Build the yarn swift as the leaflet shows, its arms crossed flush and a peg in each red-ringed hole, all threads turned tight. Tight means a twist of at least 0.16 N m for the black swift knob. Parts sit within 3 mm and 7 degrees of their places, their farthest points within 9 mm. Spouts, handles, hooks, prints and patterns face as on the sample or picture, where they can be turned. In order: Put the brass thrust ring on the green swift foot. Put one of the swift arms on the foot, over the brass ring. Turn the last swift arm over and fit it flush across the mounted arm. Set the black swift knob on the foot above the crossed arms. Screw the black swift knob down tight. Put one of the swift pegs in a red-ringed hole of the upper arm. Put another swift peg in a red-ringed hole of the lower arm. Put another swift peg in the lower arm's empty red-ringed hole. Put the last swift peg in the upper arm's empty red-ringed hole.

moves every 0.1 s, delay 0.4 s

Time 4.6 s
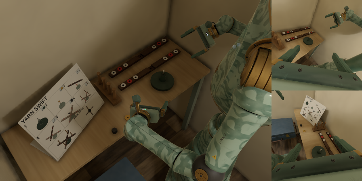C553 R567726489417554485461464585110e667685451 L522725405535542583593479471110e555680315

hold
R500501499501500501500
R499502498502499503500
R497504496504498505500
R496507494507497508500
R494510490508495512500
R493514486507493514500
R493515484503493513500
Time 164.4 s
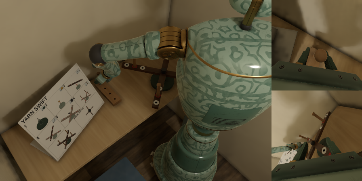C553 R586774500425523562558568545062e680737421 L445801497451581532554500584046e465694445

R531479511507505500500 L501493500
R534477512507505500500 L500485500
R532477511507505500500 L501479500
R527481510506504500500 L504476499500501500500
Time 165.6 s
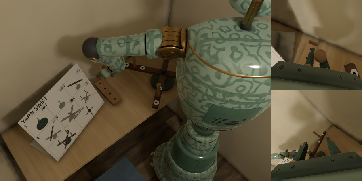C553 R610758509433512574565559549062e695730418 L457786497456581539567500575017e460682441

L550492498500519500500
R500500500 L550493498500519500500
L551493497500519499500
L551493497501519499500
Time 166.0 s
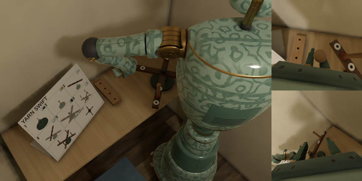C553 R610757509433512574565559549062e695730418 L479782496469581550585500552017e460682440

L551493497501519500500
L551493497500519500500
L551492497500519500500e508515510
L552493497500519499500
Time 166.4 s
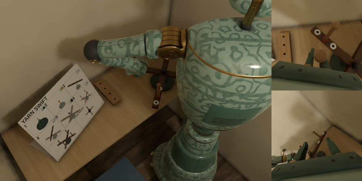C553 R610757509433512574564559549062e695730418 L500779495484581556596500527017e461685441

L552493497500519499500
L552493495500519500500
L551493495501519500500
L551493495500519499500
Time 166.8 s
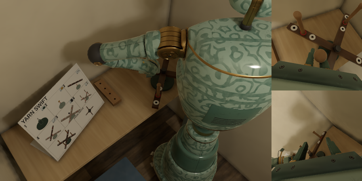C553 R610757509433512574565559549062e695730418 L523776494500581559600501498017e464692444

L551494495500519500500
L552494496500519500500
L552494495500519500500
L550496495500519500500
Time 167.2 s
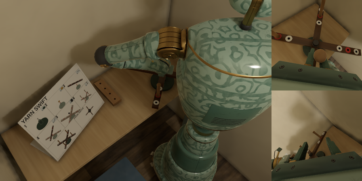C553 R610757509433512574565559549062e695730418 L545773492517581556595500470017e469701449

L546501495500517499500
L540506495500515499500
L528509496500510500500
L515510498500506500500
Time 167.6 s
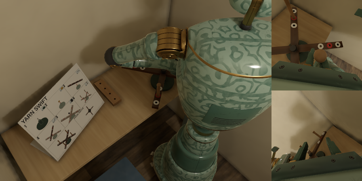C553 R610758509433512574565559549062e695730418 L568771490532581549583501444017e479710457

L507509499
L502506500
L500503499
L500501499
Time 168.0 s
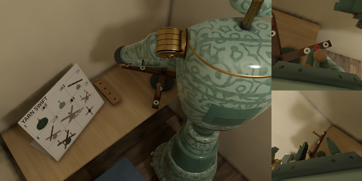C553 R610758509433512574565559549062e695730418 L583774489541581542571500430017e489716464

hold
hold
hold
L504500505
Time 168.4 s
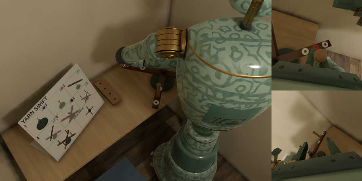C553 R610757509433512574564559549062e695730418 L584776489542581541570500429017e490717464

L509501510
L514502514
L515503516
L511505512
L505507506
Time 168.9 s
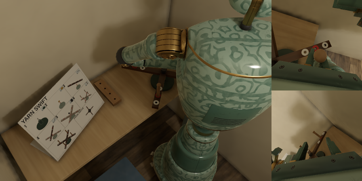C553 R610757509433512574565559549062e695730418 L585777490542581542570500429017e491717465

L502509502
L500510500
L500510500
L500511499
